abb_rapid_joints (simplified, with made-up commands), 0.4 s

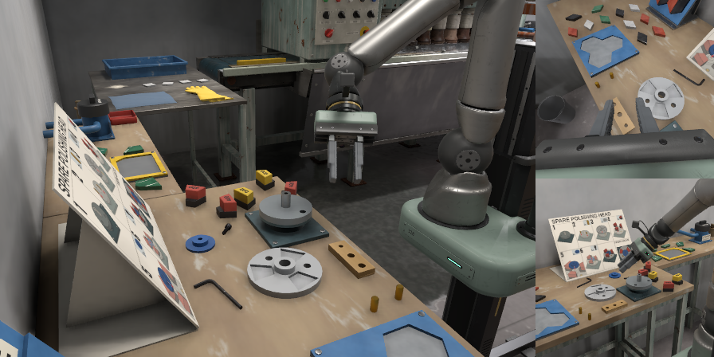R joints 40 -5 28 132 61 57 67, 428 80 165, 35 64 -68, 89 -46 2, 32. Torso joints 432. Base. Camera 842 655 471, -38 -83 -41, -91 41 1
MoveAbsJ [40.5,-5.3,27.6,131.7,61.0,56.7,67.0], v10, fine, tool0;
g_MoveTo 31.9;
Set_torso [432.1];
Set_base [0.0,0.0,0.0];

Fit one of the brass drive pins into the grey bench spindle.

MoveAbsJ [31.3,3.4,36.0,129.3,61.0,42.6,71.3], v300, fine, tool0;
Set_base [0.1,0.0,0.0];
